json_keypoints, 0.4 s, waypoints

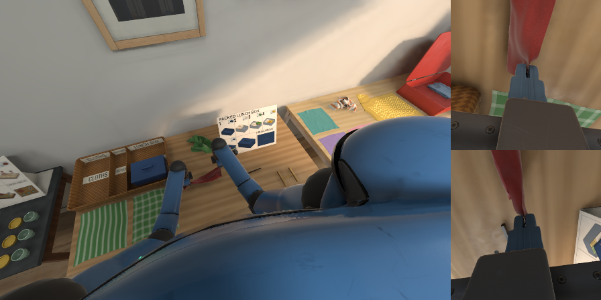R 477 -132 897, 0 0 -100, 100 -1 0, 2. L 457 85 841, 0 0 -100, -100 1 0, 3. Base. Camera 94 -24 1726, 49 -18 -85, -35 -94 0
{"right": {"points": [476.9, -132.1, 1017.4, 466.1, -132.0, 897.4, 487.9, -132.2, 897.4]}, "left": {"points": [457.7, 84.3, 961.2, 446.1, 84.9, 841.2, 468.7, 84.7, 841.2]}, "base": [0.0, 0.0, 0.000]}

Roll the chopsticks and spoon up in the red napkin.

{"right": {"points": [477.2, -123.8, 1021.8, 466.7, -123.6, 901.8, 487.8, -123.8, 901.8]}, "left": {"points": [439.3, 78.2, 920.5, 428.4, 78.5, 800.5, 450.4, 78.3, 800.5]}, "base": [0.0, 0.1, 0.000]}
